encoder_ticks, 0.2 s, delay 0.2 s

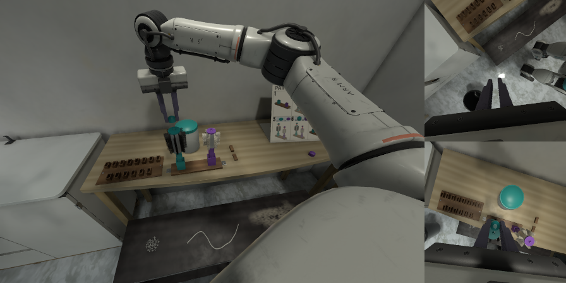R joints 110 27 -98 68 -82 92 57, 600 -196 251, 17 -5 -98, -29 -96 0, 26. L joints 121 57 -101 104 -70 95 -7, 441 268 267, 6 -8 -100, -81 -59 0, 15. Torso joints 266. Base. Head -35 40. Camera 139 -49 524, 62 -44 -64, -58 -81 0
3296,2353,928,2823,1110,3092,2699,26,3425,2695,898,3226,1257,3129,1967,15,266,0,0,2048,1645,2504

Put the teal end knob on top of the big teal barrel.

3305,2391,931,2937,1111,3090,2775,0,3425,2695,898,3226,1257,3129,1967,15,266,0,0,2048,1644,2504
